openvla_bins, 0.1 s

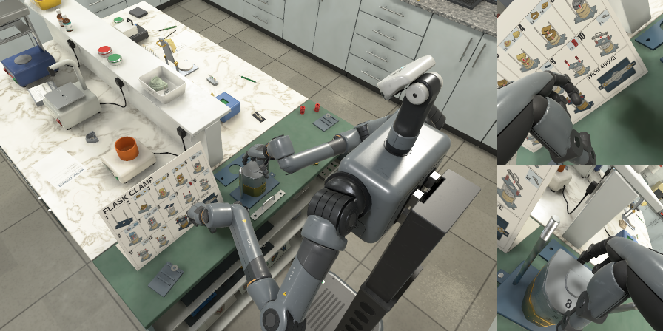R 29 8 1465, 1 62 78, -71 -54 45, 62, tips 16 -8 123, 28 96 125, 6 45 63, -14 43 57. L -156 203 1313, 0 63 78, 70 55 -44, 27, tips 17 -17 108, 27 -76 109, 6 -44 75, -13 -40 67. Base. Camera 2180, 0 -63 -78

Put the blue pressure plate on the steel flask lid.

128 124 123 128 128 128 169 128 128 128 128 128 128 128 128 130 128 127 129 128 128 128 128 128 128 72 128 128 128 128 128 128 128 128 128 128 128 128 128 128 128
